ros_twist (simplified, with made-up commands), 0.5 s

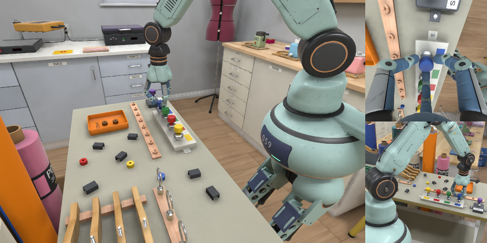R 389 -272 67, 1 0 -100, -95 32 -1, 32, tips 0 -24 146, 20 13 146, -21 12 146. Base. Camera 507 478 412, -23 -84 -50, -96 26 1

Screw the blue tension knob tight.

twist: {linear: {x: 0.000, y: 0.000, z: 0.000}, angular: {x: -0.02, y: 0.00, z: 2.06}}
gripper: {position: 0.034}
thumb: {thumb_x: 0.000, thumb_y: -0.002, thumb_z: 0.000}
index: {index_x: 0.002, index_y: 0.000, index_z: 0.000}
middle: {middle_x: 0.000, middle_y: 0.000, middle_z: 0.000}
cmd_vel: {linear: {x: 0.000, y: 0.000}, angular: {z: 0.000}}
